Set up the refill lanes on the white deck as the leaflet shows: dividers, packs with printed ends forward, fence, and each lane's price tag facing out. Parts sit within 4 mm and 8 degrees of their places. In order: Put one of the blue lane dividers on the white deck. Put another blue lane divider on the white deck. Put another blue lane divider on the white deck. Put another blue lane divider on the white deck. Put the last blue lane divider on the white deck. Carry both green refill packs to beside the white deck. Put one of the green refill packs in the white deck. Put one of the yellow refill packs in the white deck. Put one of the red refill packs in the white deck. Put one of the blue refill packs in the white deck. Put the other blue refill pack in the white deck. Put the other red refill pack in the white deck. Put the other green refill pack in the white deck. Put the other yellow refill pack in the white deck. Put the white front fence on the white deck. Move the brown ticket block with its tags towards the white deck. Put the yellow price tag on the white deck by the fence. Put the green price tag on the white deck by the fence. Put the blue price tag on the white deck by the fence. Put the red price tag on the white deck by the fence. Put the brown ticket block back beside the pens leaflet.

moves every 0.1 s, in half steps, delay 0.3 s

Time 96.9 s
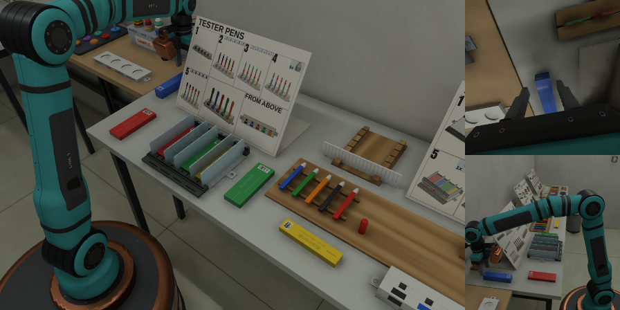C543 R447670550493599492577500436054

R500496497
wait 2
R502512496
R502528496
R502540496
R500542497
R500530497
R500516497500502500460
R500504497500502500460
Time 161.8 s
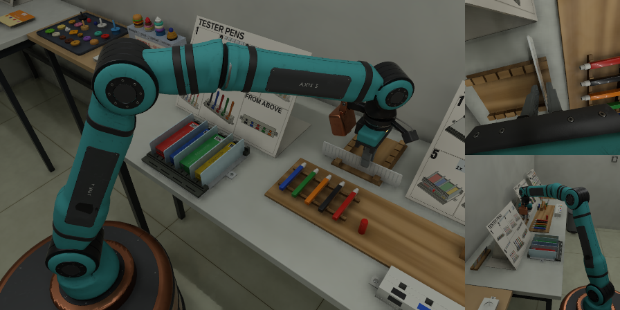C543 R579673422500600500436500423016

R497492500
R497470500
R496444501
R487424500
R473420502
R439436501
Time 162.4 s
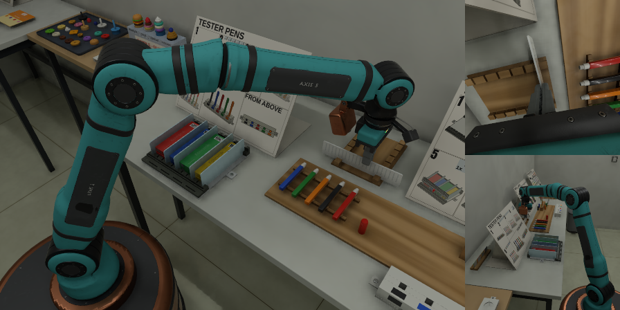C543 R579671422500600500436500423002

R406454502
R375470502499500498500
R358478503
R349484503
R346484502
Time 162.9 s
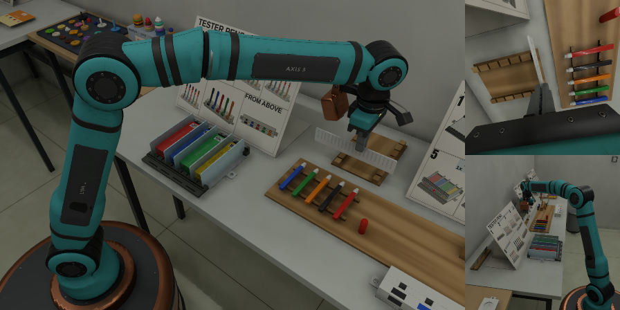C543 R570660422500600500436500423002

R345484501
R345484501
R345484501500502500500
R345484503
R345484504
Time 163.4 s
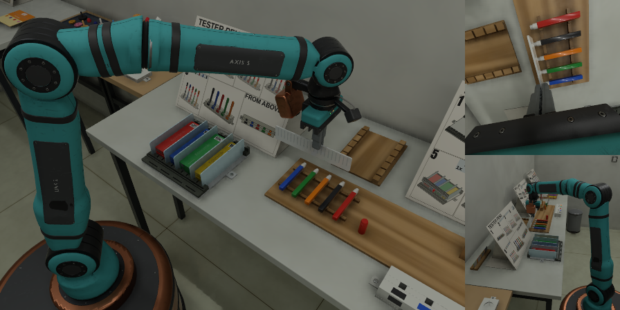C543 R542657423501600500436500423002

R345484504497500500500
R345486502
R345486502
R345484502
R347484500500502500500
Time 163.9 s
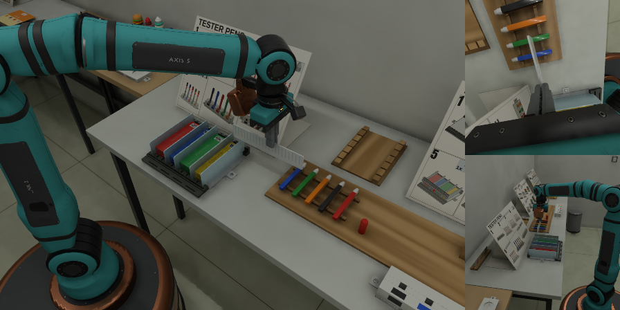C543 R514654423502600499436500423002

R347484500
R347486500
R347486501500500500500
R349488502
R359498501500500500500
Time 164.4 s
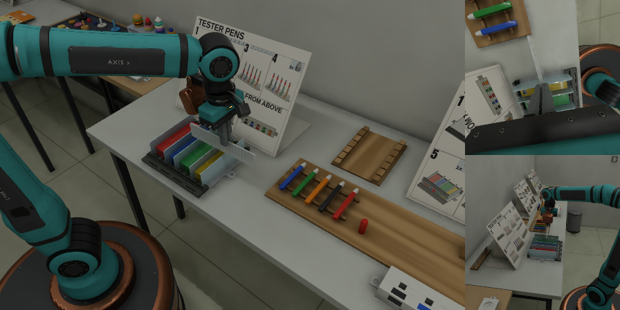C543 R485652424502600498435500424002

R375516501
R409550501
R442578499
R472590500
R487582500500500500500
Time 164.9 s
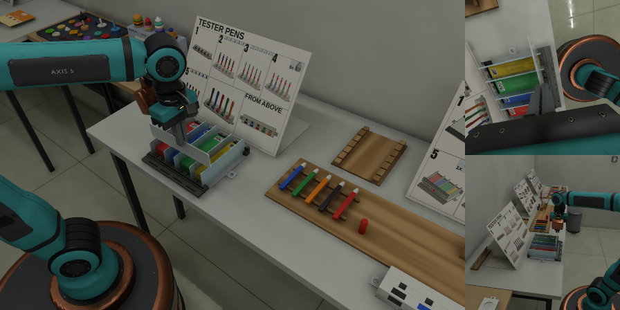C543 R458652424503600498435500424002

R494556500
R497530500
hold
hold
hold
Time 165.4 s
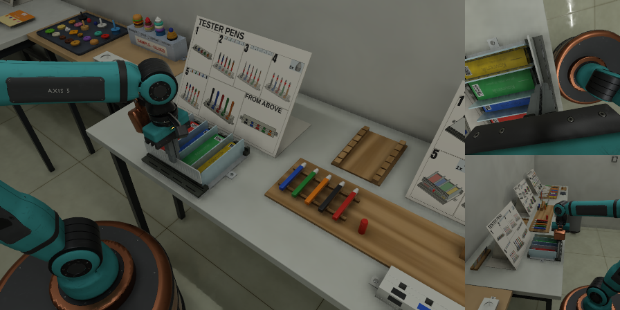C543 R453666424502600498435500424002

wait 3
R500498500
hold
hold
R500500500
R502500499
R502502499
R502506499
R500508500
R500508500
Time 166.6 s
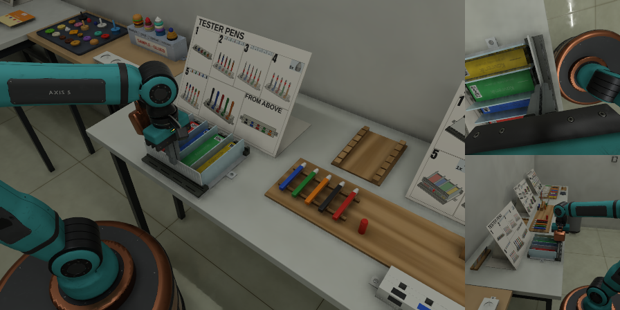C543 R453667424503600498435500424002

R500504503
R501502504
R502502506
R500504503501500502500
R496506501504500502500
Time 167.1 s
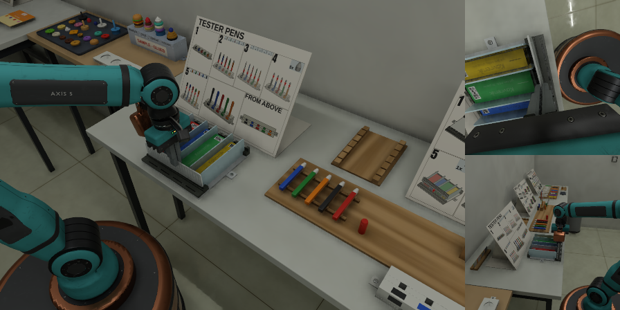C543 R454669424502600498435500424002

R496510498505502503500
R497512497
R500514497503500503500
R500516497
R499514498
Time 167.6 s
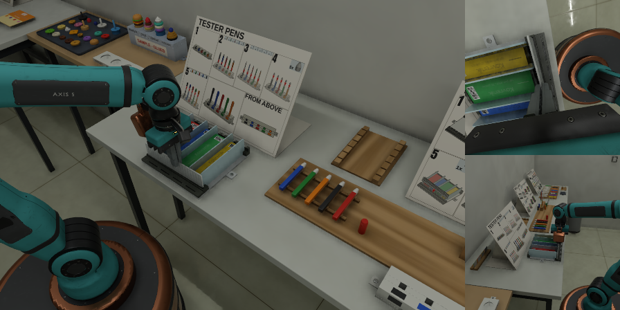C543 R454670425501600499436500424002

hold
hold
hold
hold
R500500500500500500514
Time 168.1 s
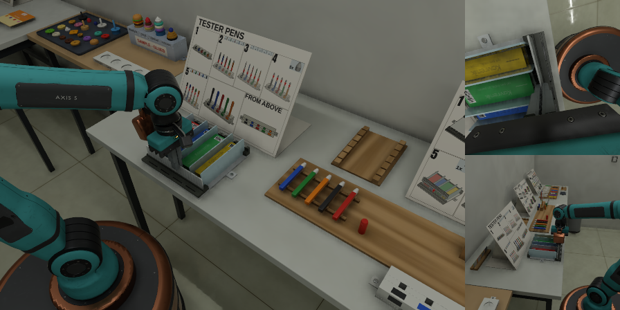C543 R454673425500600500436500424002

R500500500500500500506
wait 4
R497484500
R497458503
R493438514503510500500
R489430530505528503500
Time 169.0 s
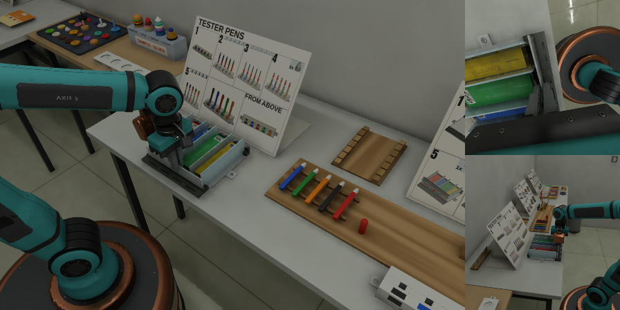C543 R454673425500600500436500424006

R483434554507550505500
R477442578510568508500
R474448602510576507500
R470458624513576506500
R469466640512570503540
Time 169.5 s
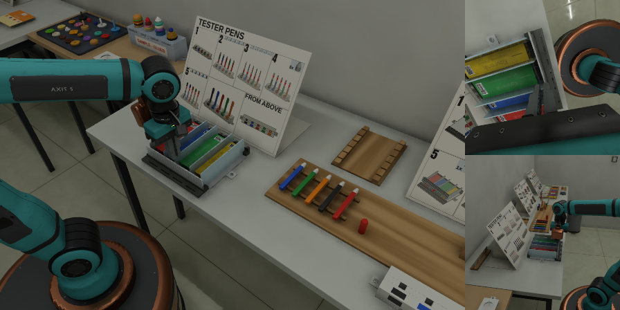C543 R453664428499600502428500431006

R469474648513564502540
R469478653511558500538
R468480655513556500500
R467480659513554499500
R469480659512554500500
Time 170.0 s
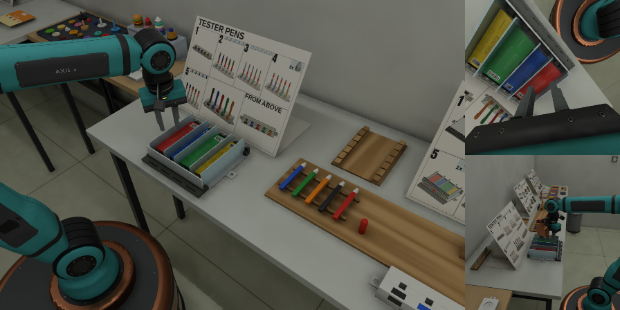C543 R448656450499600509404501471041

R468482658512552499500
R469482658512552498500
R468482656512552499500
R469480658512552498500
R471482659512554500500
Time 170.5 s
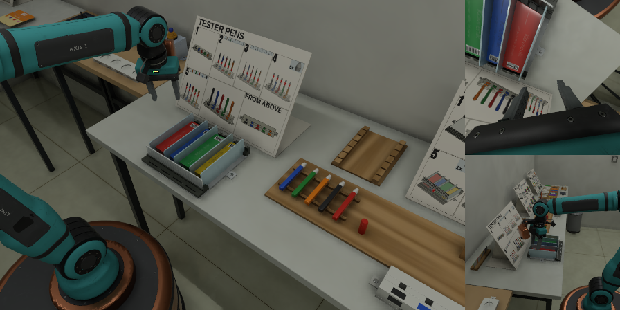C543 R443652480504599514400503507058

R474484659512556499500
R482492659512562498500
R495502657513570494500
R513514650512578493500
R530526639512584489500
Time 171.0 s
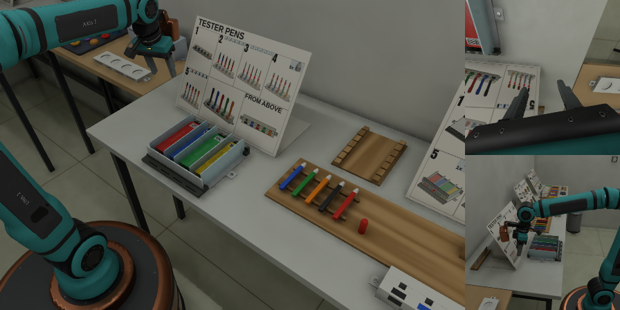C543 R438649509510598518409502540058

R547536622510586487500
R557544608508586486500
R566546591508586486500
R571546576508586486500
R578544560507588484500
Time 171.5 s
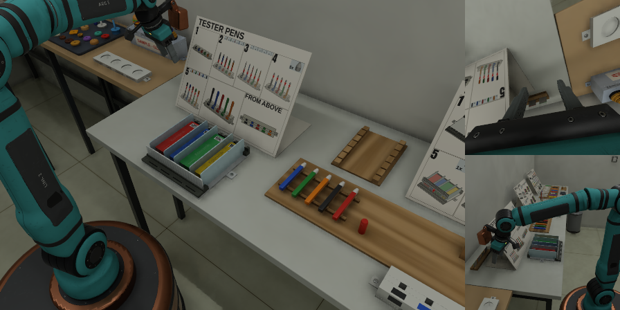C543 R440652537524596516439502579058

R586540547506588483500
R593538533501588484500
R601534521499588484500
R606530509496586484500
R607526496496586484500
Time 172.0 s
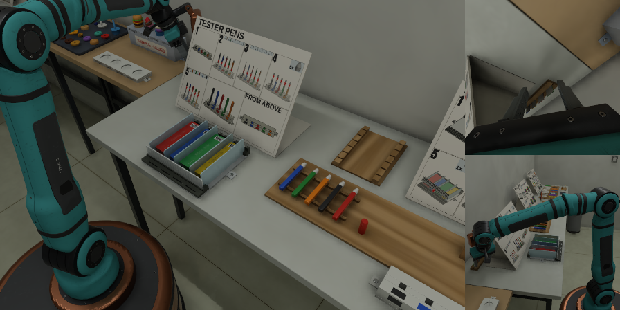C543 R453661552538593502492501600058

R601520490494578487500
R585514486496566489500
R562508488495548491500
hold
R515500494
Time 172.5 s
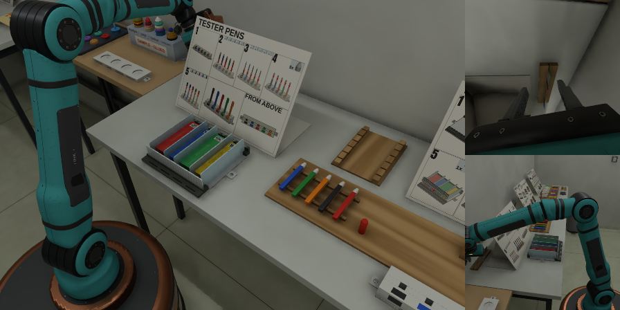C543 R473667554541589478546501589058

hold
hold
hold
hold
hold
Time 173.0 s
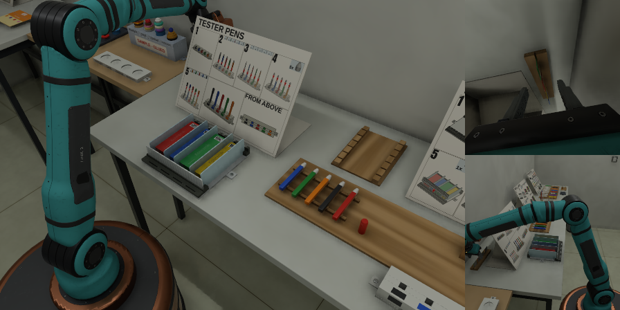C543 R481668553538587468564500577058

hold
hold
R499496496
hold
hold
R500496497
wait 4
R497512497505502496500
R497526497508502494500
R497542497
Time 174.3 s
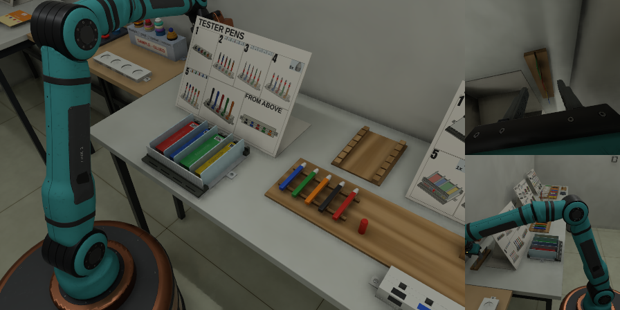C543 R481668553538587468564500577058

R499550496
R500554497
R500550497
R499536498
hold
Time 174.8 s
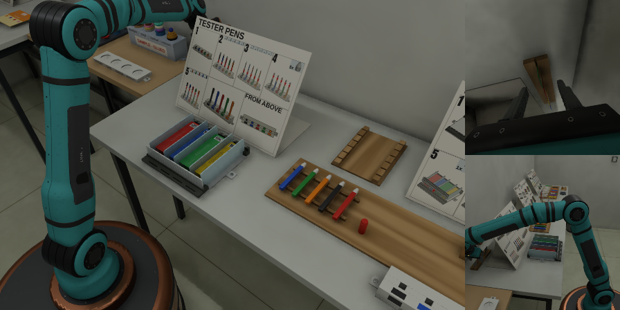C543 R481675552540586470565496576058

hold
hold
hold
R500498497497500503500
R500500497494500505460
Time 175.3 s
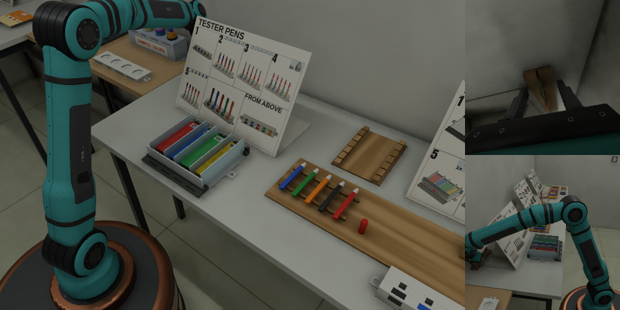C543 R481681553540586470565496576058

R500500497494500505460
R502498499497500505460
R500498497500500503490
R500498497501500502490
R500492497500500500490
R500484497
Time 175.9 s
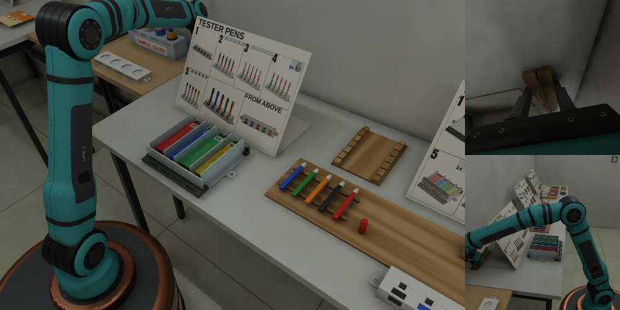C543 R481681553538587468565500576043

R500478497
R500474497
hold
R499486498
hold
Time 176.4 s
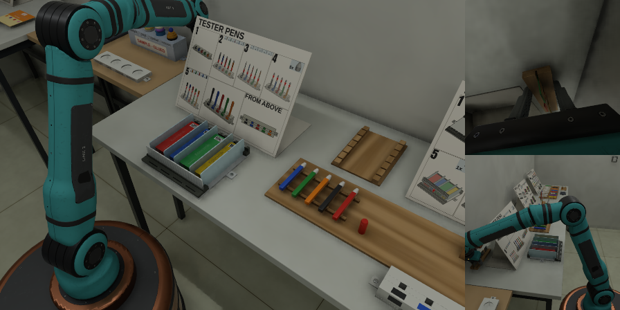C543 R481679553538587468565500576043

hold
hold
hold
R487490500500484500500
R471482506500466500500
R447472508500442500500
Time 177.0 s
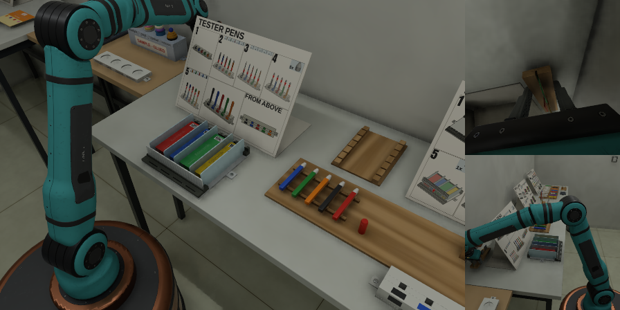C543 R481677553538587468565500576043

R429466509502426499500
R417464504502418499500
R411466496502414499500
R404470485500412500500
R399474474500410500500
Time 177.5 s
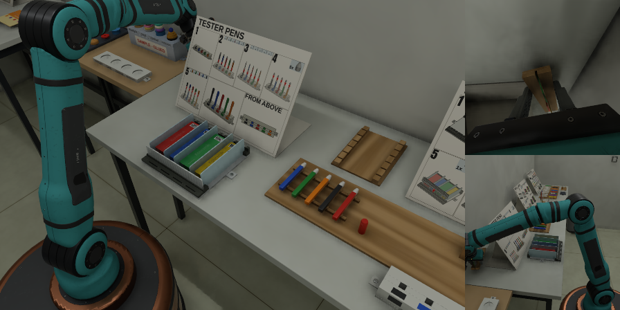C543 R473674554545587479541501591043

R392476460500410500500
R387478444502410500500
R387484422502414500500
R391488402502420500500
R404496382502432501500
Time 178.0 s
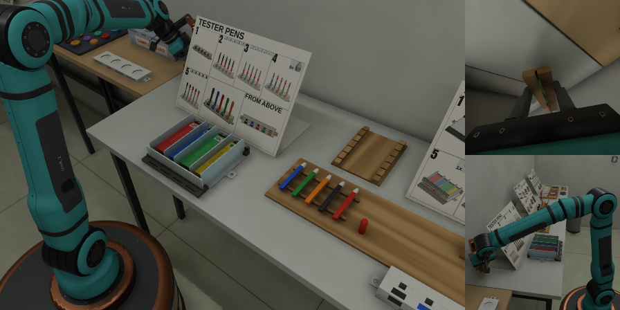C543 R455669551550586507484501599043

R415502367501442503500
R426506359501450503500
R431508354499454502500
R434510352500458500500
R436510350500458500500
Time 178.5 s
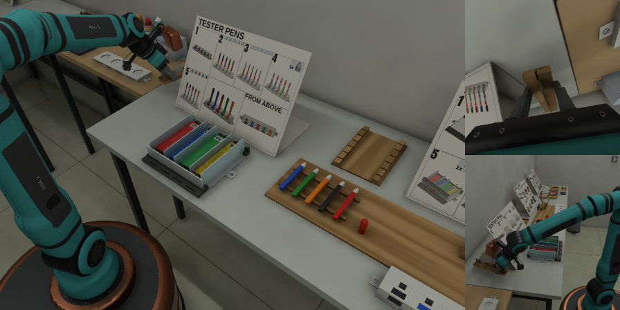C543 R436668532541586530440500580043

R436512350500454500500
R438512352500448500500
R445514360500442500500
R451516369500434500500
R459518381500430500500
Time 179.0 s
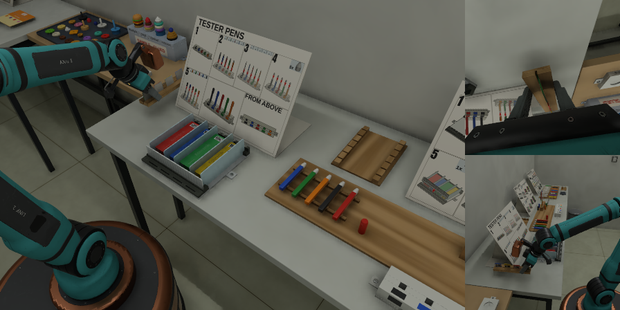C543 R424671504530587540420500559043

R463518389500428500500
R468518401500428500500
R475516418500436500500
R480514438500446500500
R487516459500464500500
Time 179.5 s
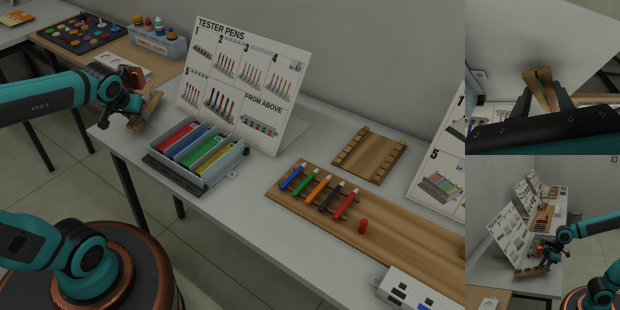C543 R416674480510587549402500521043

R492520474
R497526484
R499526492
hold
hold
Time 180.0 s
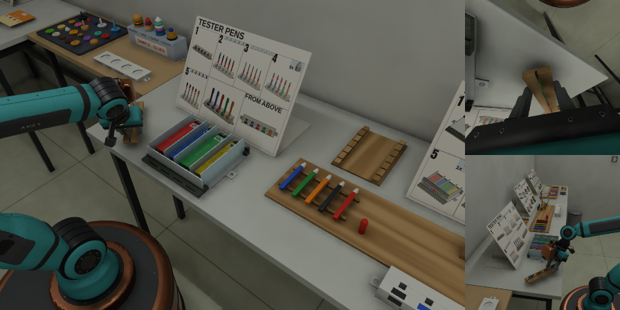C543 R412678470496586550400500492043

R500504500
hold
R500500500
hold
hold
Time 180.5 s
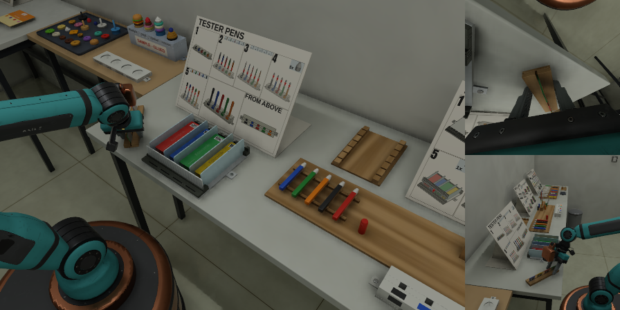C543 R412681469496587550400500491043

hold
R500500502
hold
hold
R500500502500500500514
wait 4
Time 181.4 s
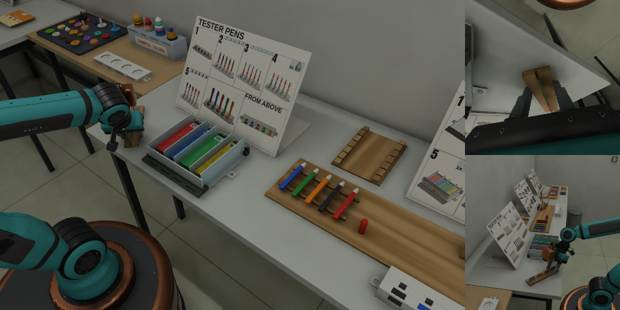C543 R413681469496587550400500491046

R498484500
R498464500
R497452506496500500500
R499452516488500499500
R497462534474500498500
R496472550460500497500
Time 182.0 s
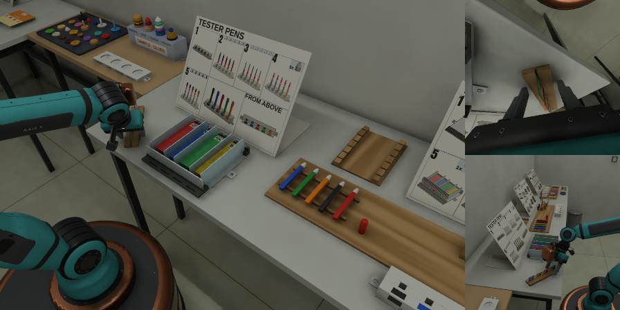C543 R412679469496587550400500491057

R492478566448500496460
R491480578440500495460
R491480580438500495466
R492482572444500495500
R493486554458500496500
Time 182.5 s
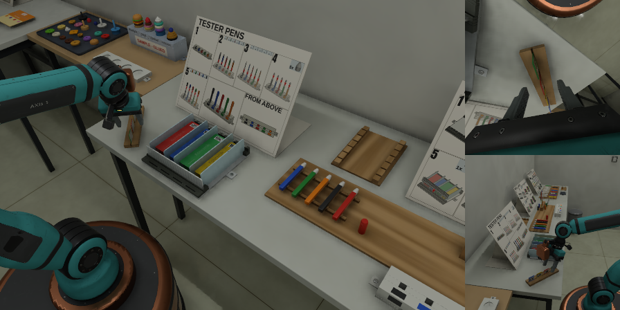C543 R412672475497594535400500491050

R493490532474500498500
hold
R498496504
hold
hold
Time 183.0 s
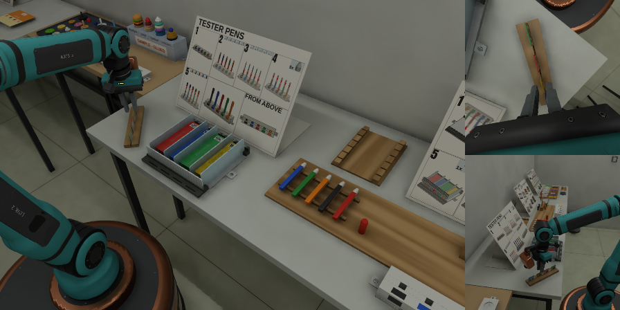C543 R411670488500600502400500491016

hold
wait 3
R498498496
hold
hold
hold
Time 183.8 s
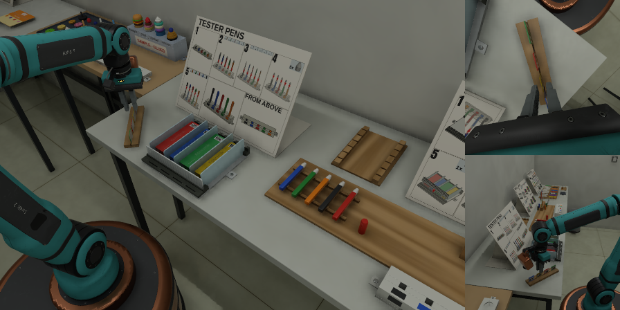C543 R410669488500600500400500491016

hold
R500510500
R500522500
R502532500
R502534500500498500500
R502524500
R500514500
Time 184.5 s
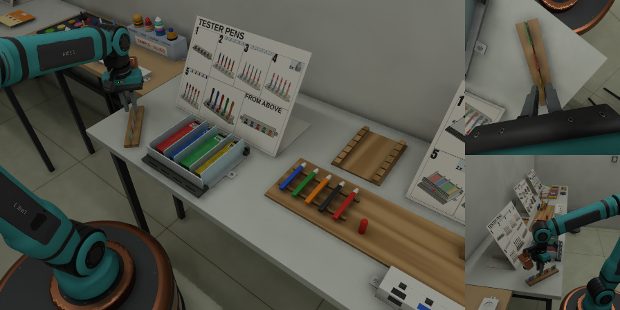C543 R410671488500600500400500491016

hold
hold
R498498498500500500484
hold
R498498498
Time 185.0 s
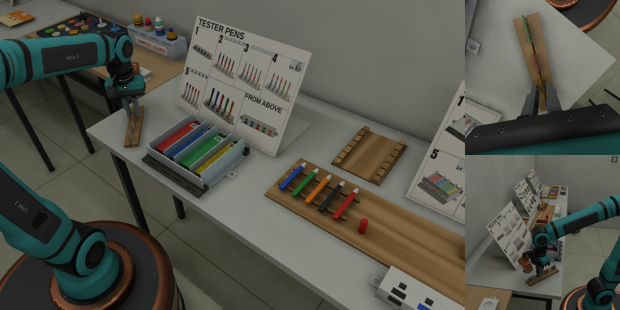C543 R411675488500600500400500491016

hold
R500494500
R500472500
R502444496
R510418481
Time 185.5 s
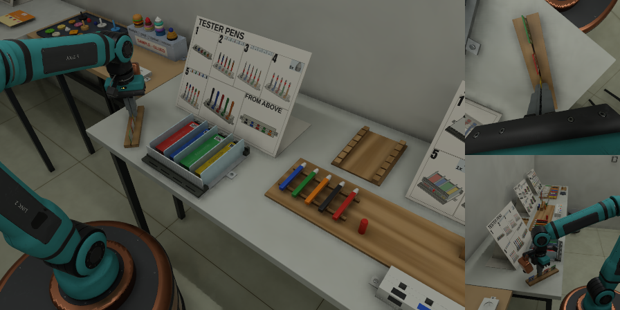C543 R411675488500600500400500491001

R524406460500496500500
R543420430500484500500
R562444406498470498500
R574468386496462498500
R580486377494460497500
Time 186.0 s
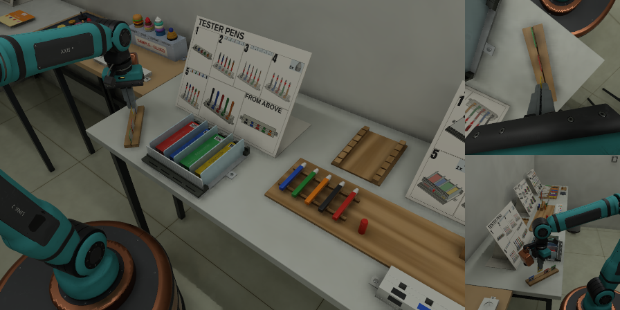C543 R413664486500600500401500490001

R583494370495462497500
R585498369494464498500
R587498368495464496500
R585500370494462498500
R586500369493462495500
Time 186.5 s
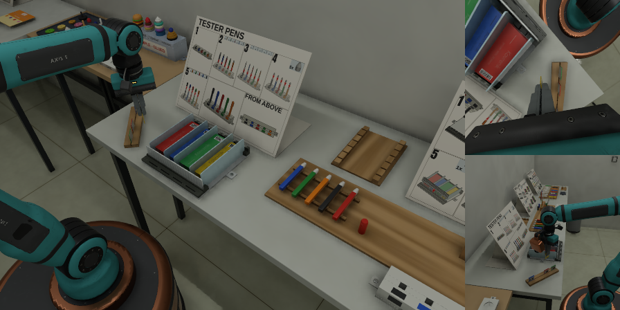C543 R427659465501600499406500467001

R585500370494462495500
R586500369494464494500
R585500369493462496500
R586502367493460495500
R585510371494460495500
